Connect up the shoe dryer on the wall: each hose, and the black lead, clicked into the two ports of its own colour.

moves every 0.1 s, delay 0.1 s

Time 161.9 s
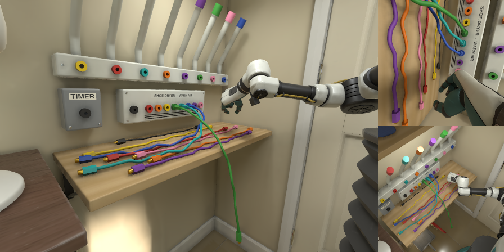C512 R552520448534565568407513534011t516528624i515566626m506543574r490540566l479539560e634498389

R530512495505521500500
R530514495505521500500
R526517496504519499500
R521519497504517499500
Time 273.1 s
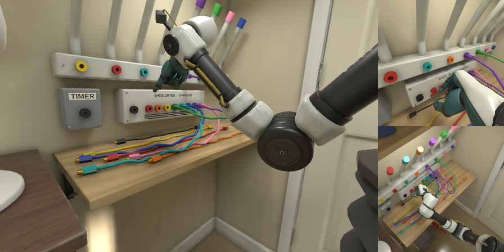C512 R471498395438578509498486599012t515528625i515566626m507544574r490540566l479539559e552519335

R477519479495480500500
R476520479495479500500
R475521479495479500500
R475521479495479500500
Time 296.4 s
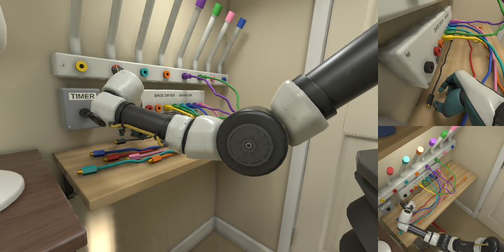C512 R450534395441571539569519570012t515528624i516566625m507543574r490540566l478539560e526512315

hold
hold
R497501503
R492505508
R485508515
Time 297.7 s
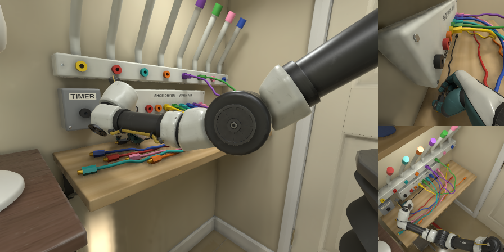C512 R448540398440570539569519570013t519527625i516566625m507543574r490540566l478539560e524510317

R526498476
R518490483500497499500t493502500
R511483491501495499500t493502499
R505483498502489499500t495503499
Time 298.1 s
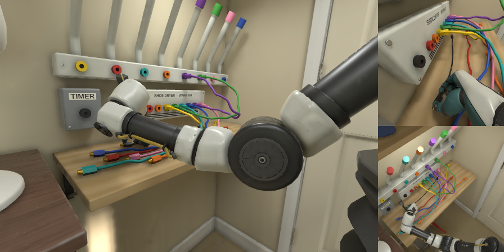C512 R454537392440571537566519572012t513528625i515566626m507543574r490540566l478539560e530517313

R504489500502484499500t500501500
R505495500502480499500t502499500
R504496499502478500500t503499500
R504496500503478500500
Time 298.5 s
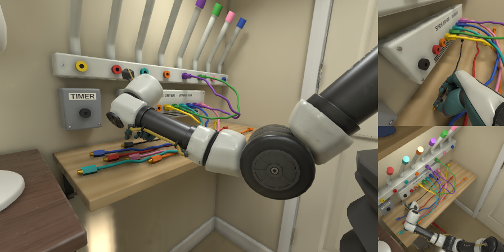C512 R455535392432571522545516588011t514528624i515566626m507543574r490540566l478539560e537521314

R504496500503478500500
R504496501503479500500
R504496500502479500500
R503496500502479500500
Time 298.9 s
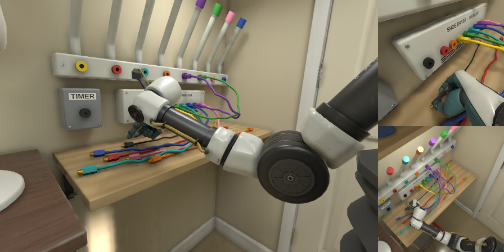C512 R456534392429570507523513596011t515528624i515566626m507543574r490540566l478539560e545525319

R504496500502478500500
R503496500503478500500
R504496500503479499500
R503496500502479499500
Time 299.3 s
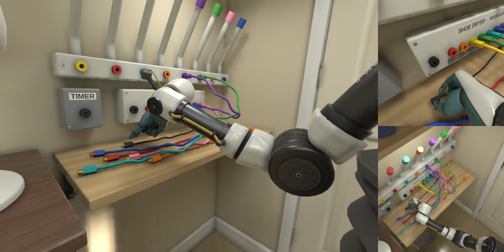C512 R457533392430571490495510599011t515528624i515566626m507543574r490540566l478539560e553525326

R503496500502479500500
R502496500502478500500
R503496500503478500500
R503496500502479500500
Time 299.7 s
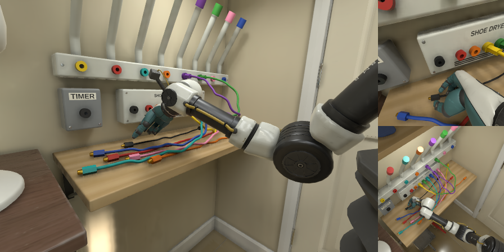C512 R458533391437572471465507593011t515528624i515566626m507543574r490540566l478539560e559522334

R503496500502479500500
R502495500502480500500
R502495500502482500500
R502497500502486500500
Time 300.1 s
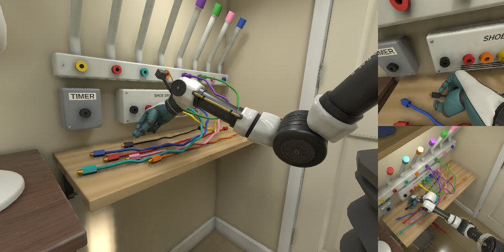C512 R459532391446573458443505582011t515528624i515566626m507543574r490540566l478539560e561518342

R501497499501491500500
hold
R500498498500498500500
hold
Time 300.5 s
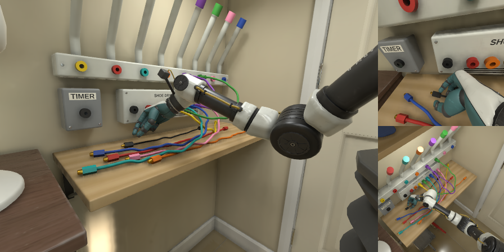C512 R459532391448573455439504579011t515528624i515566626m507543574r490540566l478539560e561516344

hold
R501498499
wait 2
R498500499500502500500
R495502500500504500500
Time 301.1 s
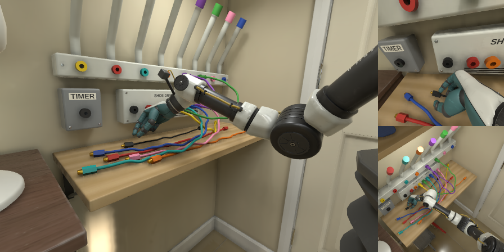C512 R459532391448573456439505579011t515528624i515566626m507543574r490540566l478539560e561516344

R491506500500507500500
R488509501501509500500
R487514501501509500500
R489518501501508500500
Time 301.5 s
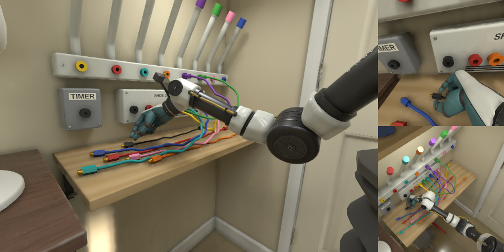C512 R454537392444573462448504585011t515528624i515566626m507543574r490540566l478539560e556518340

R493517501
R497512500500503500500
R500505500
hold
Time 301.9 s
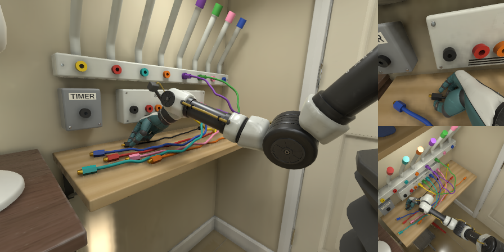C512 R453541393442573464451504587011t515528624i515565625m507543574r490540566l479539560e554519337

hold
Rt500505500i501495500
R501500498
Ri501494500
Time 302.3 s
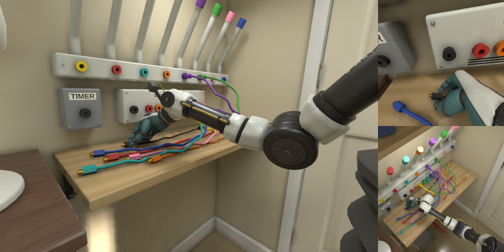C512 R453541393442573464451504587007t515531625i516563626m507543574r490540566l479539560e554519337

Rt500501500i500497500
Rt500506499i500492498m500500499r500500499l500500499
Rt501512497i502487496m500500497r500500497l501500497
Rt501515496i502484495
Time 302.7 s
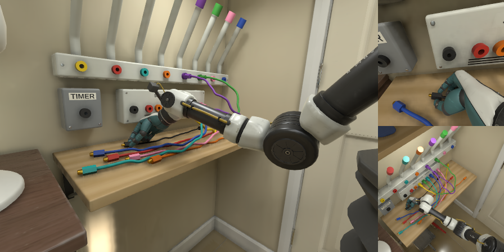C512 R453541393442573464451504587006t515531625i516561626m507543573r490540565l479539559e554519337

Rm500500497r500500497l501501497
Rm500500497r500500497l501500497
Rm500500497l500500498
Rt501515495m500500497r500500497l500500498
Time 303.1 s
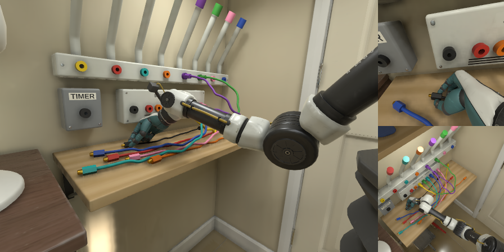C512 R453541393442573464451504587005t515531625i516559625m507543569r490540561l479539555e554519337

hold
Rm500500497r500501497l500501498
R502499497
R503499495m500500497l500501498
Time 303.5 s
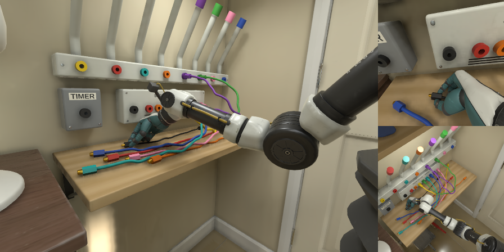C512 R453541393442573464451504587005t515531624i516560626m507544565r491541558l479540553e554519337

R503499494m500501498r499501499
R503499494
R503499494
Rm500501499r500501499l500501499
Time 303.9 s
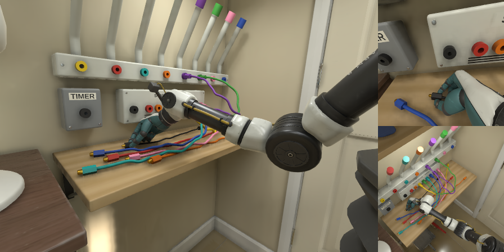C512 R454541391442573464451504587006t515531624i516560626m507545564r490541557l478541552e556520336

hold
R501499498
hold
hold
hold
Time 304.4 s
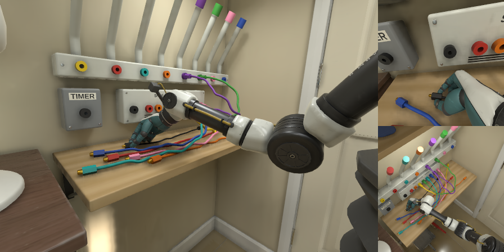C512 R454541391442573464451504587006t515531624i516560626m507545563r490542556l478542551e556520336

R501495498t503523492i504479491m500499501
R501489498t504532487i506471486r500501500
R502479497t504529489i505473488
R502472498t503521493i503482493m500501499
R503473498t503516495i503487495r500501499
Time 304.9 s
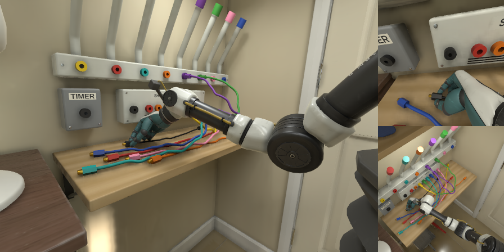C512 R455536390442573464451505587005t514531625i517558625m507545563r490543556l478542551e557520337

R502479498i502487495
hold
R500494498
hold
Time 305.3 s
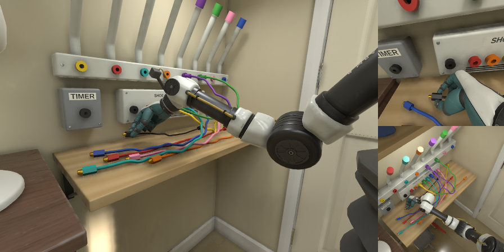C512 R455531390442573464451505587006t513531625i517559625m507546563r490544555l478542551e557519338

hold
hold
R501498499
R498498497
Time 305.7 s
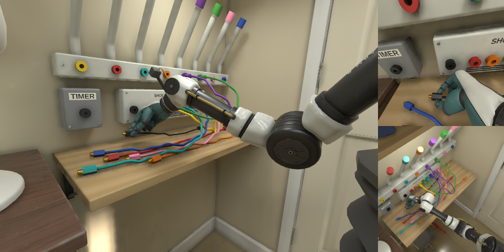C512 R455531390442573464451505587005t513531625i517559625m507546563r490544555l478542551e557519338

R494499492501501500500t503515496i501487496
R486501483501504500500
R476504473500506500500t502514496
R466505464500507500500
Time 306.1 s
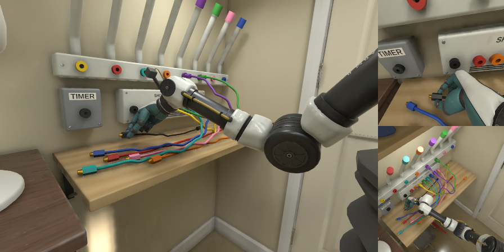C512 R449532384441573467455504589006t513531625i516559626m507546563r490544555l478542551e552521332

R460505459500507500500i502488496
R457504458500506500500
R457503459
R460505463
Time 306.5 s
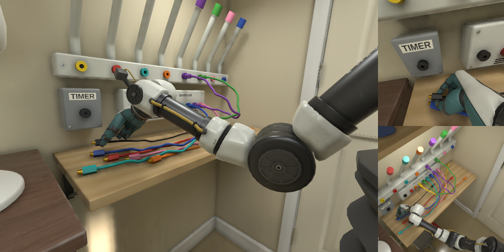C512 R435534371439573470461505592006t512531625i517559626m507546563r490544555l478542551e537520317

R466510470
R476513481501499500500
R486514490
R495510496
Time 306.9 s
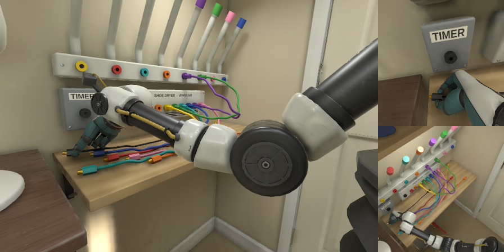C512 R424539363439574470460504592006t512531625i517559626m507546563r490544555l478542551e530517311

R499506498
Rt503516495i501485494
Rt503519494i502483493
Rt504521493i503481492
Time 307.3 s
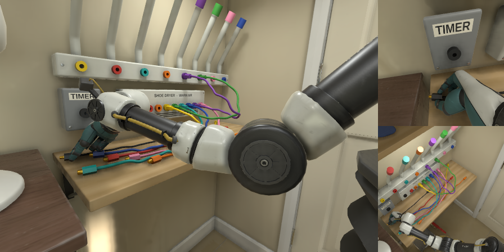C512 R423541363439574471460504592005t512531625i516558625m507546563r490544555l478542551e529517311

Rt505524491i504479491
Rt505527490i504477490
Rt505528489i504476489
hold
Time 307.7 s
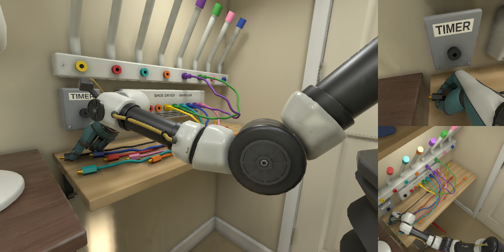C512 R423541363439574471460504592005t512532624i516558625m507546563r490544555l478542551e529517311

hold
hold
hold
Rt504520493i502481492
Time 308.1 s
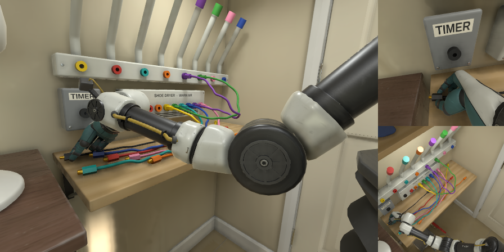C512 R423541363439574471460504592004t511532624i517558625m507546563r490544555l478542551e529517311

Rt502507498i501494498
Rt500499500i501501500
Rt500497500i501503500
Rt500495500i500504500
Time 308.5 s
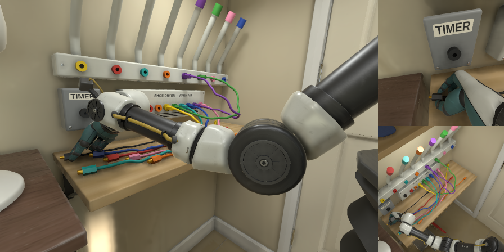C512 R423541363439574471460504592009t511529624i517561625m507546563r490544555l478542551e529517311

Rt502496500i499505500m500499505r500498504l500498504
Rt503498500m500498507r500499503
Rt503500500m499498507r500498507l501498508
Rt502501500i499501500r500499503
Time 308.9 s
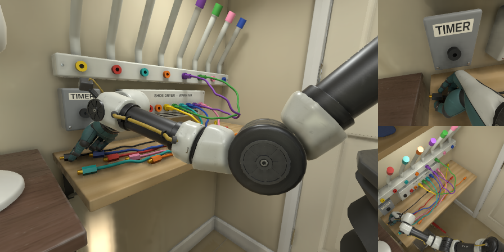C512 R423541363439574471460504592013t514527624i516565625m506543570r490541561l479539556e529517311

Rm500499503r500497504l500499506
R502500498499500501500m500500502r500499503l500500506
R504496497m500500502r500499503l500500506
R509491495m500500502
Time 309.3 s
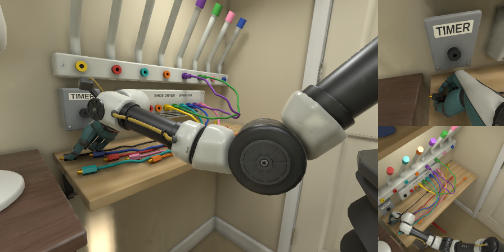C512 R424540363439574470460504592012t514527624i515566625m506543572r490540565l479539563e530517310

R523487489499499500500m500501502r500500501l499500503
R538484483500497500500l500500501
R550486478499492501500l500500499
R555491477498487501500
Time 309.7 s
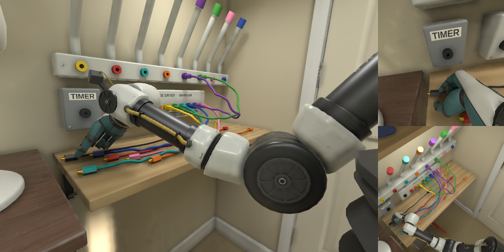C512 R435536357440573468457504590012t514527624i515566625m506543574r490540566l479539564e538524307

R558496478497482500500l500500498
R559498478497479500500l500500498
R560499480498478501500
R560498483499479501500l500500498
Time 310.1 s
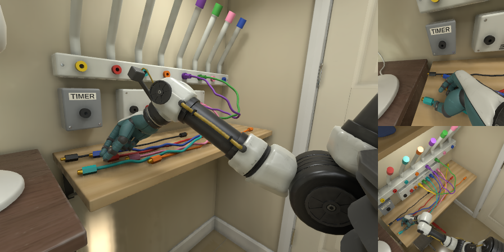C512 R457535349449572453437506578012t515527624i515566625m506544574r491540566l479539562e559532312

R559494492501481501500
R556488502502483500500
R544483519502484500500
R530479535501486500500
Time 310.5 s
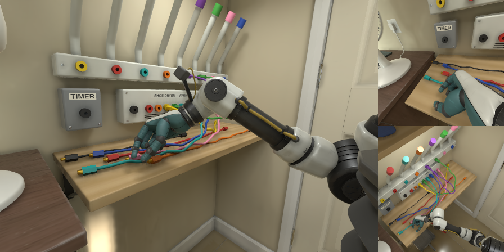C512 R477532348460572444422505562012t515527624i515566625m506544574r491540566l478539560e586527332

R520484545500490500500
R516494546500495500500
R511505533
R506510518
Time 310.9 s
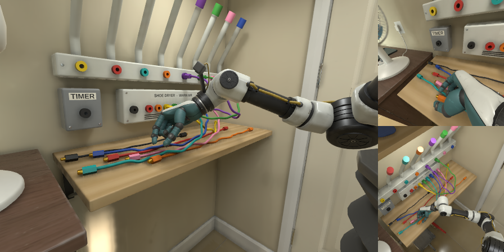C512 R484530364465573441417504555012t515527624i515566625m506544574r491540566l478539560e597509352

R501509505
R500505501
hold
hold
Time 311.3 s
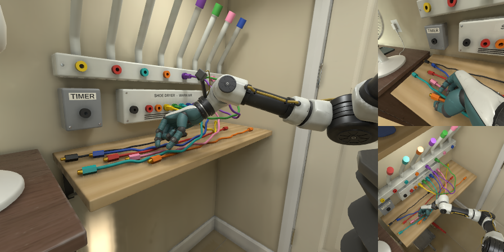C512 R484533366465573441417504555012t515527624i515566625m506544574r491540566l478539560e596510351

hold
R498500497501499501500
R495503495502498502500
R491508493503498504500
R489512492503498505500
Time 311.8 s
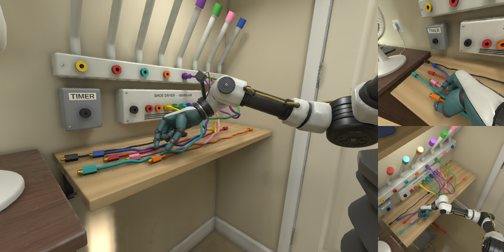C512 R483534365464573442415501553012t515527624i515566625m506544574r491540566l478539560e595512349

R491513494
R496510496502499502500
R504505494
R511501491
